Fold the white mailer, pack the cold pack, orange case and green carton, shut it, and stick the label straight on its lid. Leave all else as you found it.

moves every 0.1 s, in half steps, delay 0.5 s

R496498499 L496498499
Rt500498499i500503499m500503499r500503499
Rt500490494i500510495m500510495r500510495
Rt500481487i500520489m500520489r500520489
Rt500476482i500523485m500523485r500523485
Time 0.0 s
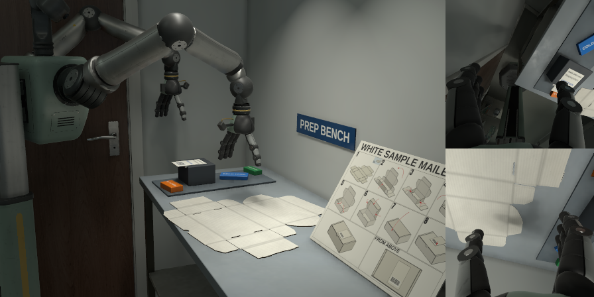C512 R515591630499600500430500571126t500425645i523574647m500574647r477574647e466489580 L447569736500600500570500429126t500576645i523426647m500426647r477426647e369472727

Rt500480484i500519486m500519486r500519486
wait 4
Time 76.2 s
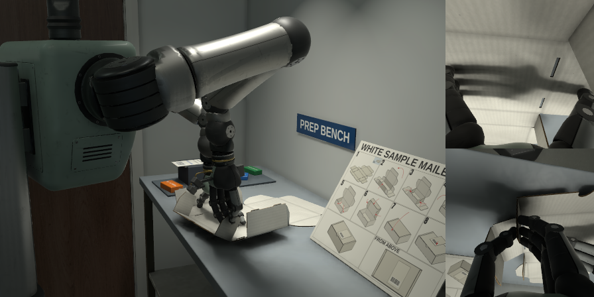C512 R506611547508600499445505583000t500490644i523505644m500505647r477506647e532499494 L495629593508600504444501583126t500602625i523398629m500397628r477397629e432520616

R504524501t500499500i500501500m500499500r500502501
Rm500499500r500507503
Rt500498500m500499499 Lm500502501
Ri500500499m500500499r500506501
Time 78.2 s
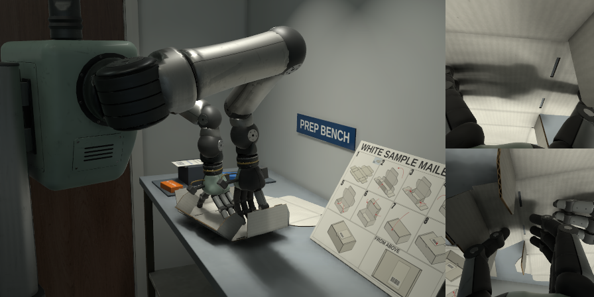C512 R524614558518598501450509586036t500473645i523526646m500526647r477526647e529501500 L495629593508600504444501583126t500602625i523398628m500398629r477397629e431520616

R530514525488498524500t500505500m500495500r500495500e465554550
R518510518491500513500t500505500i500496500m500495500r500495500e472540539 Lt500490508
Rt500505500i500496500m500495500r500495500 Li500525516
R502500499500500500500t500505500i500496500m500495500r500495500
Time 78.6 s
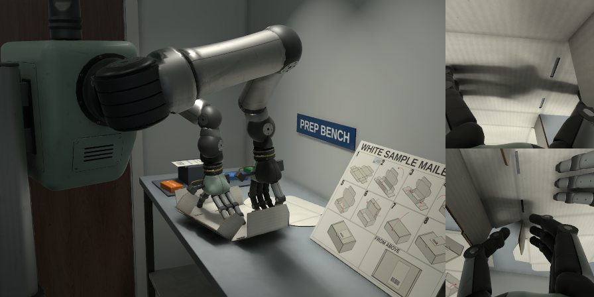C512 R537613566504600495445506584033t500474645i523525646m500525646r477524647e527504503 L495629593508600504444501583126t500602625i523397628m500398628r477397629e431520616

Rt500505500i500496500m500495500r500495500
Rt500505500i500496500m500495500r500495500 Li500525516
Rt500505500i500496500m500495500r500495500
Rt500505500i500496500m500495500r500495500
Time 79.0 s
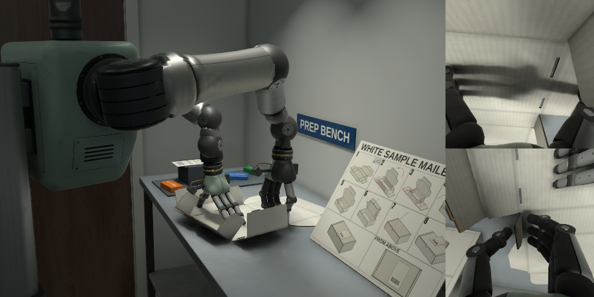C512 R540615569496599491445506583022t500479645i523520646m500519646r477518647e522511510 L495629593508600504444501583126t500602625i523397628m500398628r477397629e431520616

Rt500505500i500496500m500495500r500495500 Lm500499499
Rt500505500i500496500m500495500r500495500 Lt500491509
Rt500505500i500496500m500495500r500495500
Rt500505500i500496500m500495500r500495500 Li500525516
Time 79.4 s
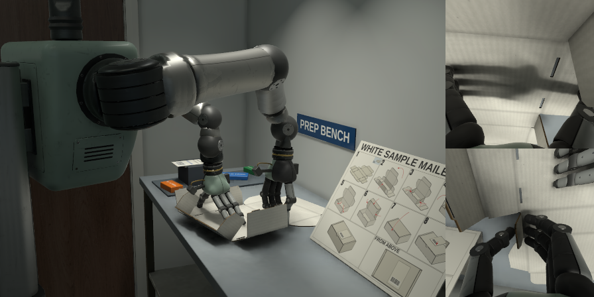C512 R540615569496599491445505583012t500484645i523516646m500514647r477513647e522511510 L495629593508600504444501583126t500602625i523397628m500398628r477397629e431520616

Rt500500499i500496501m500496500r500499500
Rt500499499i500496500m500500499r500500499 Lt500491507
Ri500495500m500500499 Lt500491506
Rt500509497i500498498m500495498r500494498
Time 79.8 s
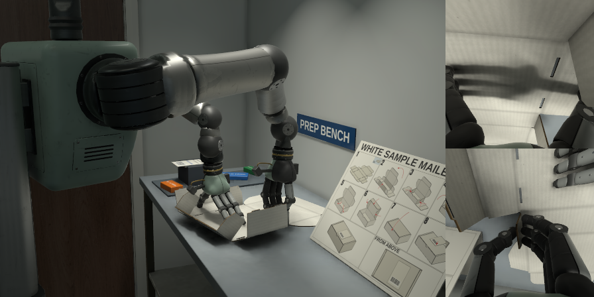C512 R540615569496599491445505583001t500489645i523511646m500508647r477508647e522511509 L495629593508600504444501583126t500602626i523398628m500398628r477397629e432520616

Rt500518493i500494497m500491497r500490497
Rt500524488i500491495m500486495r500486495 Lt500491506
R499500498m500486494r500486494
R489496491504500493500i500490495r500485493 Lt500491507
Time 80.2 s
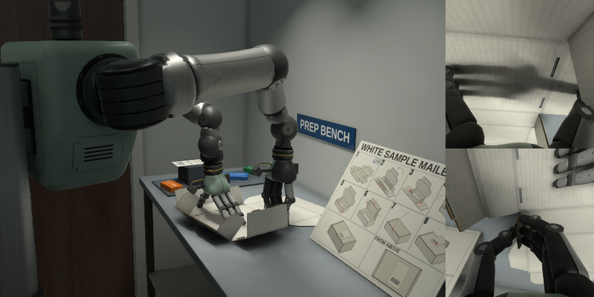C512 R540615569496599491445505583002t500488645i523506647m500507647r477508647e522511509 L495629593508600504444501583126t500602626i523398628m500398628r477397629e432520616

R475488480510500485500
R464486475510502478500m500486493
R457488475510504476500
R453492476509506474500 Li500526516
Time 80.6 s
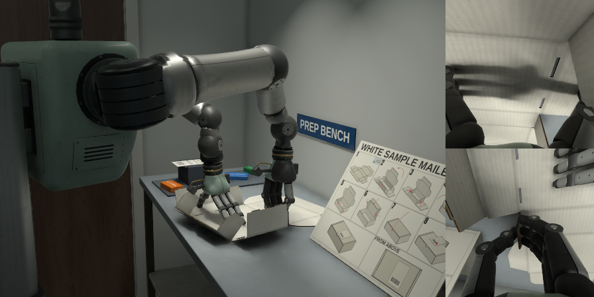C512 R540615569496600491444505583000t500491645i523506646m500506647r477507647e522511509 L495629593508600504444501583126t500602625i523397628m500398628r477397629e431520616

R452498479509508474500i500491496r500488495
R452506479511508474500
R452514479514508475500 Lt500492507
R456524477518506476500
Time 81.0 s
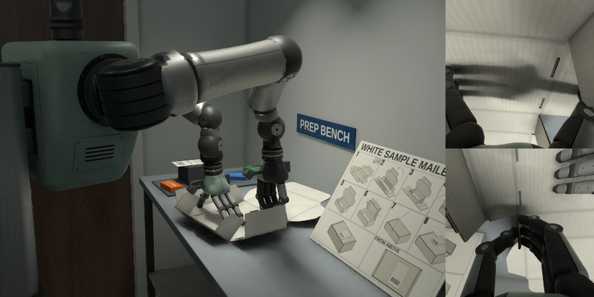C512 R535614565511599499446507584000t500491645i523506646m500506647r477505646e529505501 L495629592508600503446501584126t500602625i523397628m500397628r477397629e431520616

R460532476520504477500
R465538479518500484500e490524517
R472542483515498494500e495526512
R484532488
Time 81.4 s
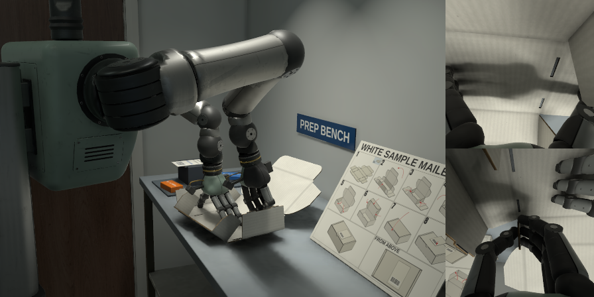C512 R527614561532595507453509588000t500491645i523506646m500506647r477505646e529504501 L495629592508600503447501585126t500602625i523397628m500397628r477397629e431520616

R491520492 L492528509
L491498511
L486458515i500526516
R497508497 L486426515m500500499
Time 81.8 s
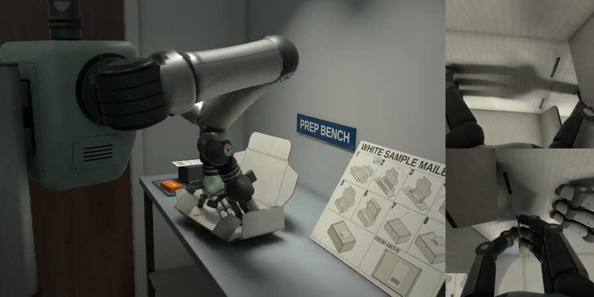C512 R521621558545587521454502589000t500491645i523506646m500506647r477505646e527507504 L495629592508600503447501585126t500602625i523397628m500397628r477397629e432520616

L486406510t500504497i500507505m500499500e481438506
Rm500485493r500491496 L476406505496500501500t500506495i500484491m500499499
L461414501487500500500t500506494i500478486
L444422502479500498500t500504496i500482487
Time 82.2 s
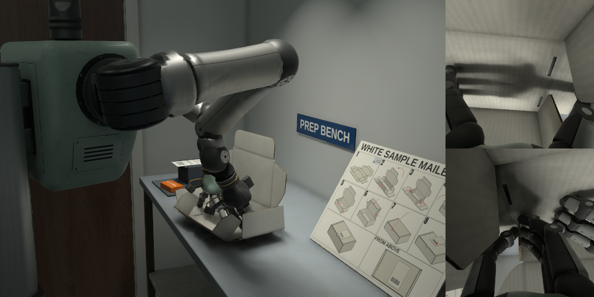C512 R520622558544587521454502589000t500491645i523505646m500506647r477504646e527508504 L493625594507600505446500584126t500597630i523411638m500398629r477397629e430517616

L438430501475500499500i500490492
L456456500481500499500
L482484497
hold
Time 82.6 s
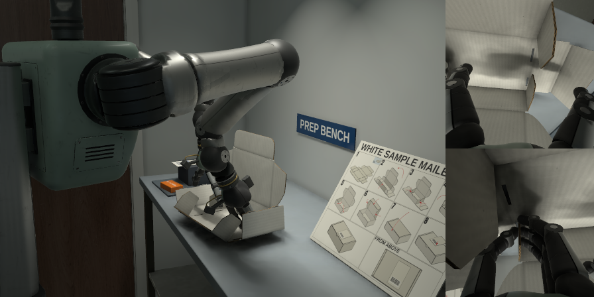C512 R520622558544587521454502589000t500491645i523506646m500506647r477504646e527508504 L488606595507600502445502584126t500600627i523408636m500398629r477397629e420506620

hold
hold
hold
hold
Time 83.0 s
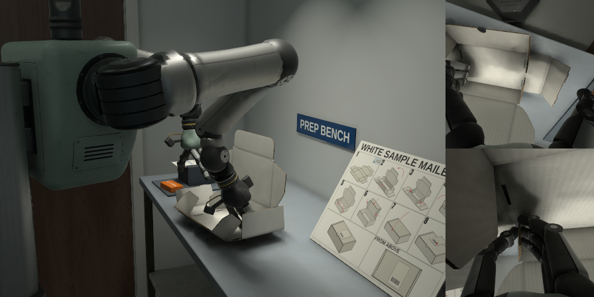C512 R520622558544587521454502589000t500491645i523505646m500506647r477504645e527508504 L479596595508599489445514582126t500602625i523398629m500399629r477397629e406504624

L500500500
L500500500
Rt500521489m500484492
hold
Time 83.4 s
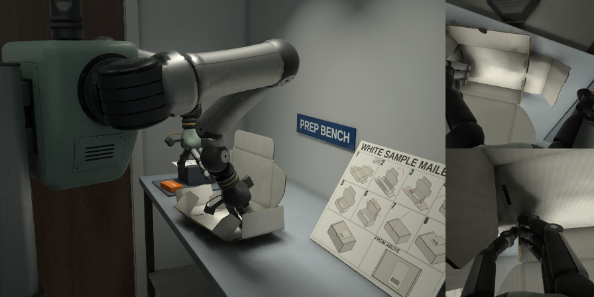C512 R520622558544587521454502589000t500491645i523505646m500506647r477504645e527508504 L479596595508599489445514582126t500602625i523398629m500399629r477397629e406504624

hold
Lt500497503i500502502m500501501r500502502
Lt500473520i500514511m500513510r500513510
Lt500439530i500551526m500550526r500551526
Lt500409524i500578525m500578526r500578526
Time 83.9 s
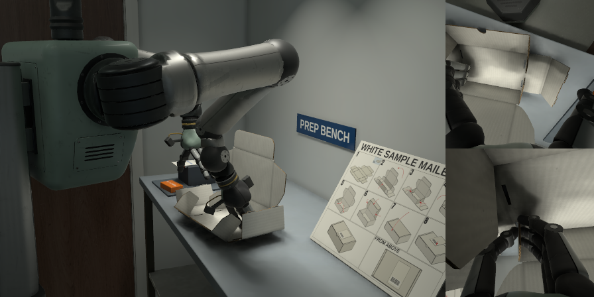C512 R520622558544587521454502589000t500491645i523505646m500506647r477504645e527508504 L479597596508599489445514582126t500602625i523398629m500399629r477397629e406504624

Lt500391499i500574515m500574516r500575516
Lt500407480i500547504m500548504r500548504
hold
Lt500475487i500508499m500506499r500509498
Lt500493496i500511493m500517493r500508494
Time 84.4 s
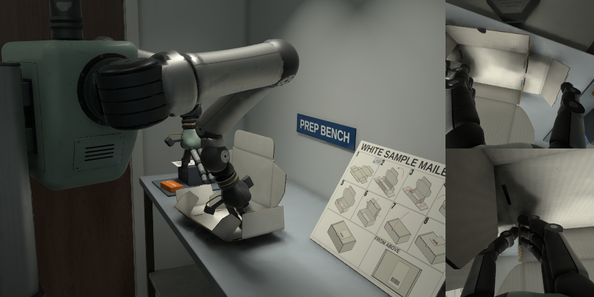C512 R520622558544587521454502589000t500491645i523505646m500506647r477504645e527508504 L479597596508599489445514582072t500542655i523453656m500452656r477452656e406504624

Lt500501497i500509480m500522478r500508479
Ri500492496m500483491r500492497 Lt500512499i500506462m500519461r500504462
Lt500516499i500495463m500513456r500495461
Lt500515501i500491476r500492476
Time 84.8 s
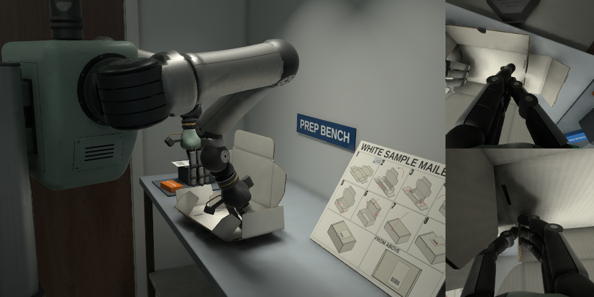C512 R520622558544587521454502589000t500491645i523505646m500506647r477504645e527508504 L479597596508599489445514582000t500483645i523486656m500472658r477487656e406504624

Lt500506499m500506479
Lt500506500i500495497r500496497
Lt500504501i500497497m500499498r500498497
L491502498504502491500i500499497r500499497
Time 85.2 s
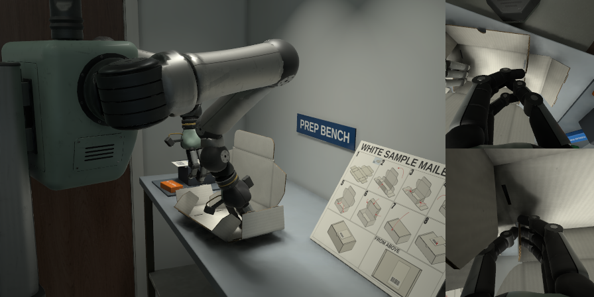C512 R520622558544587521454502589000t500491645i523506645m500506647r477504646e527508504 L479597596508599489445514582000t500492644i523498621m500481631r477496620e406504624

L469510501514504469500t500501501m500500499
L449516502523506452500e363536517
L442518500525506443500i500500499m500501499e337550504
L446518499525506443500t500499500e332562489
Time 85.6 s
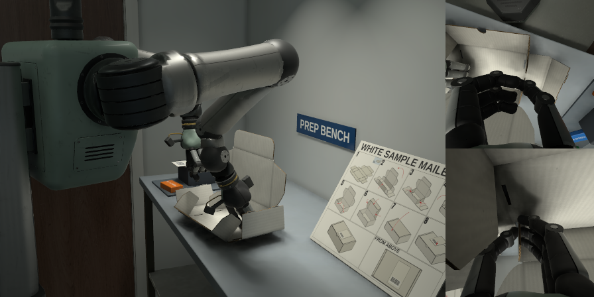C512 R520622558544587521454502589000t500491645i523506645m500506647r477504646e527508504 L479597596508599489445514582000t500500644i523489611m500488610r477489610e406504624

L456518498523504450500
L465518502521504456500
L489528514516502468500
Ri500493497m500482490 L517538522511502480500
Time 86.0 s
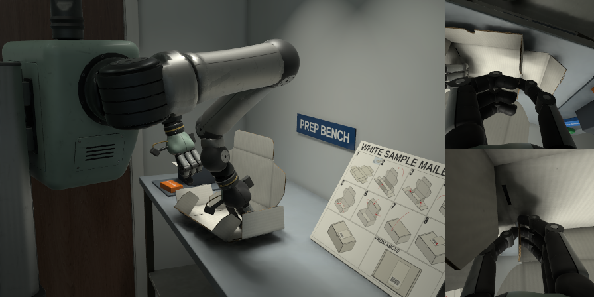C512 R520622558544587521454502589000t500491645i523505645m500506646r477504646e527508504 L469600597543590503455519587000t500501645i523489608m500488609r477489608e380511626

L536538510504502493500
L538530489497500505500
L532524487488500516500
L525524499483500526500
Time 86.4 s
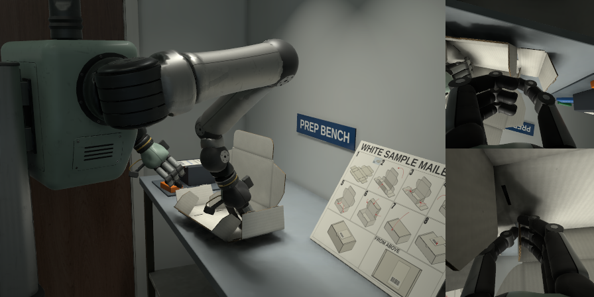C512 R520622557544587521454502589000t500491645i523505645m500506647r477504646e527508504 L464604598565575512462518590000t500500645i523489608m500489608r477489608e352523619

L519516509483500528500
L515506510484500525500e567470516
L515504510486500525500e566474512
L517504510486500525500i500500502e565482508
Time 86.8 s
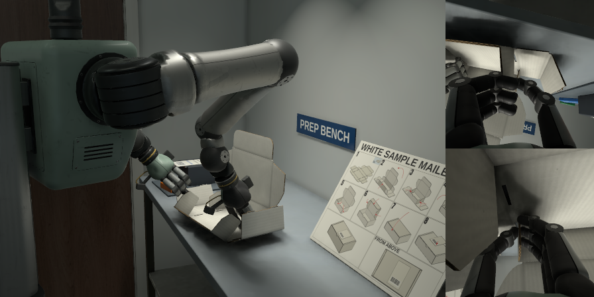C512 R520622557544587521454502589000t500491645i523505645m500506646r477504646e527508504 L471611598563577510462519590000t500500645i523489608m500489608r477489608e363524623

Ri500494498 L519506509486500523500e562484505
L519506509488500522500
L517508510488500522500
L517508508488500522500i500500502
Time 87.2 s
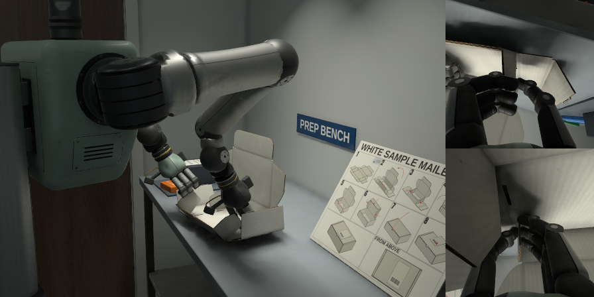C512 R520622557544587521454502589000t500491645i523505645m500506646r477504646e527508504 L475614600548588500458523588000t500500645i523489607m500489608r477489608e377519626

L517508508488500522500
Rm500481489 L517510508489500520500
L517512508489500518500
L517512508489500518500
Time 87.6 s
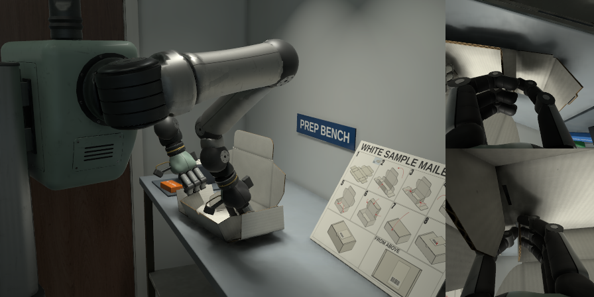C512 R520622557544587521454502589000t500491645i523505645m500506646r477504646e527508504 L478615602533594491454524586000t500500645i523489608m500489608r477489608e390516627

L514516504493500512500
L509520502
L504524499
L501526498i500500501
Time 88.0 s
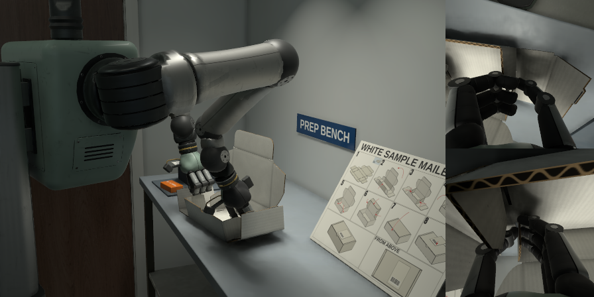C512 R520622557544587521454502589000t500491645i523505645m500506646r477504646e527508504 L482617604516597480450525583000t500500645i523489609m500489608r477489608e401515626

L497522497502500501500
L496520499i500500503
L501518502i500500505
L506518505
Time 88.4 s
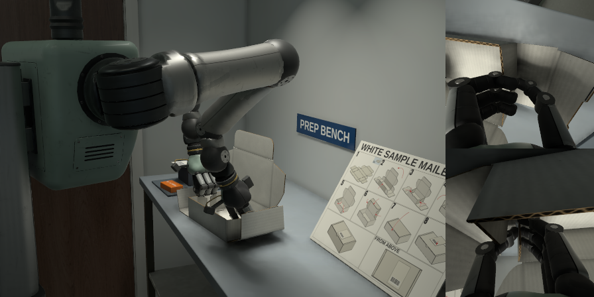C512 R520622557544587521454502589000t500491645i523505645m500506646r477504646e527508504 L484620605513597478449526582000t500500645i523489606m500489608r477489608e408517625

L507518504i500501506
L503520503i500501506
Li500501506r500499502
Rt500520489i500495498m500480488 Li500501507r500499503
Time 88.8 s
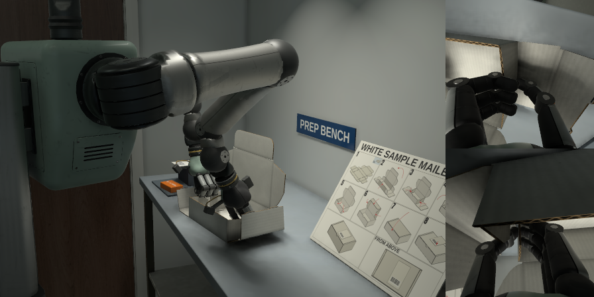C512 R520622557544587521454502589000t500491645i523505645m500506646r477504646e527508504 L485620605513597477449526582000t500500645i523489604m500489608r477489608e409517625

Li500502505
Li500502506
hold
Li500502506r500499503
Li500501507
